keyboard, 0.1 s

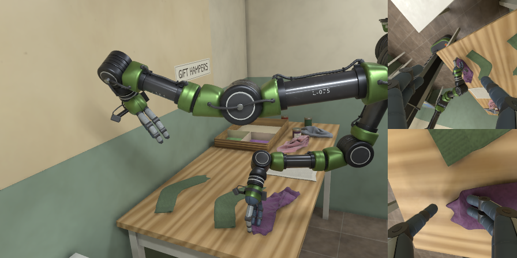R 162 690 985, -9 98 -18, 47 20 86, 50, tips 0 -34 146, 12 33 147, -12 33 147. L -135 283 889, 47 88 -2, -36 21 91, 100, tips 0 59 145, 12 -58 147, -12 -58 147. Base. Camera 1500, -2 29 96, 100 8 0

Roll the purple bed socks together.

R> a1 r1 s1 k1
